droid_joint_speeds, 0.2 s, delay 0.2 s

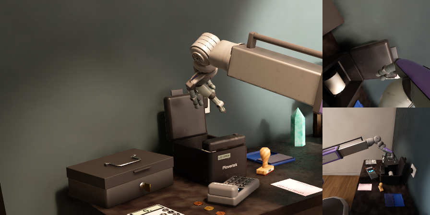R joints 31 104 220 -36 -72 4, 651 -492 213, -37 -39 -84, 72 -70 1, 92, tips 15 -7 122, 24 100 120, 6 101 123, -9 31 78, -18 33 70. Torso joints 520. Camera 455 1037 492, 21 -96 -18, -98 -21 -5

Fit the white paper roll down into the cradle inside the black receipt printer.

[0.00, 0.00, 0.000, 0.00, 0.00, 0.00, 0.00, 0.000, 0.000, 0.000, 0.000, 0.000, 0.000, 0.000, 0.000, 0.000, 0.000, 0.000, 0.000, 0.000, 0.000, 0.000, 0.000]
